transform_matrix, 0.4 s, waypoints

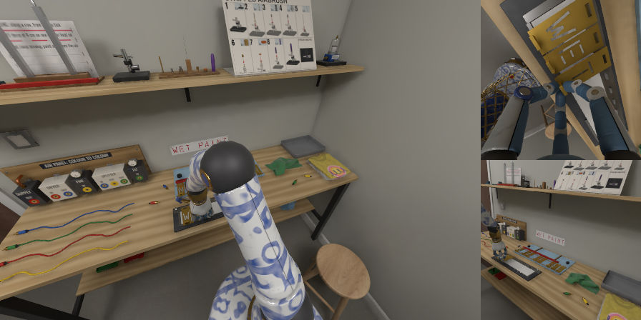R 489 130 901, 17 0 -99, 52 -85 9, 7, tips 0 -11 145, 11 6 147, -10 5 146. Base. Camera 21 121 1577, 73 -27 -62, -35 -94 0
matrix: 0.836 0.523 0.166 0.489 0.530 -0.848 0.002 0.130 0.142 0.086 -0.986 0.901; gripper: 0.007; thumb: 0.000 -0.011 0.145; index: 0.011 0.006 0.147; middle: -0.010 0.005 0.146
base: 0.000 0.000 0.000

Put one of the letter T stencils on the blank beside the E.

matrix: 0.831 0.524 0.186 0.489 0.536 -0.844 -0.018 0.127 0.147 0.115 -0.982 0.897; gripper: 0.000; thumb: 0.000 -0.008 0.144; index: 0.002 0.001 0.143; middle: -0.004 0.002 0.143
